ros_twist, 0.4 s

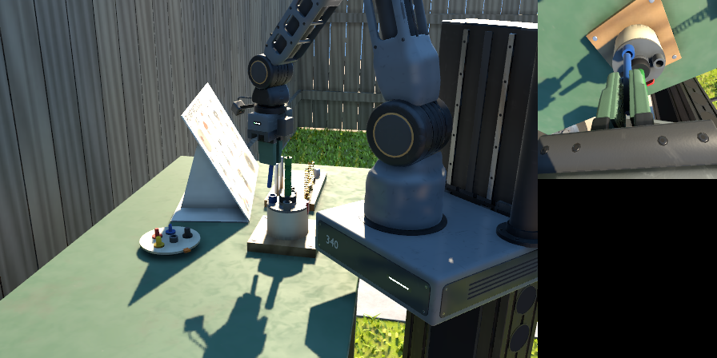R 152 -310 193, 0 -1 -100, -91 -42 0, 9. Base. Camera 759 678 561, -49 -80 -34, -85 52 0

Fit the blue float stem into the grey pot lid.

twist: {linear: {x: -0.005, y: -0.001, z: -0.016}, angular: {x: 0.24, y: 0.10, z: 0.00}}
gripper: {position: 0.000}
cmd_vel: {linear: {x: 0.000, y: 0.000}, angular: {z: 0.000}}
